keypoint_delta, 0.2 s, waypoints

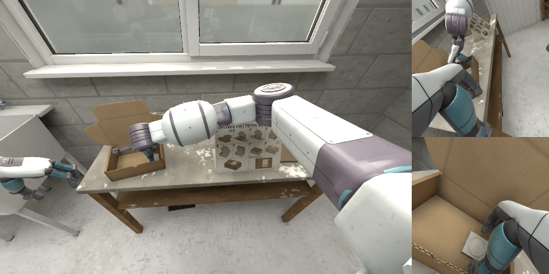R -267 556 458, 0 100 0, -30 0 95, 45, tips 21 13 151, 21 103 153, 9 54 90. L -504 454 232, 0 100 0, -84 0 -54, 70, tips 21 -13 153, 30 -104 155, 6 -104 155. Base. Head -24 43. Camera 1359, 0 68 73, 100 0 0

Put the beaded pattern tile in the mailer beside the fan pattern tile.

R501463498502500495499501504t500498501i500501500m500501503 L500500500503500502496500497t500500500i500500500m500500500 B500500500
